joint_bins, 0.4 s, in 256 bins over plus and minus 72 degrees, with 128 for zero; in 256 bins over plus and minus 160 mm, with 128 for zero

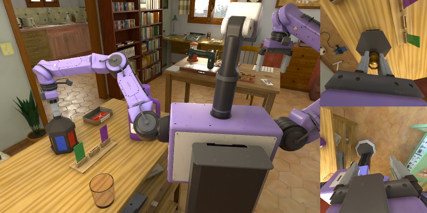R joints 170 51 57 100 27 -155 113, 336 -260 448, 0 0 -100, 0 -100 0, 94. L joints 132 24 -84 74 76 -97 61, 269 723 219, 0 0 -100, -83 -56 0, 28. Torso joints 808. Base. Camera -529 163 706, 88 6 -47, 7 -100 1

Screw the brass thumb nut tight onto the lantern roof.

128 128 128 128 128 128 128 255 133 129 131 128 121 131 44 0 128 128 128 128
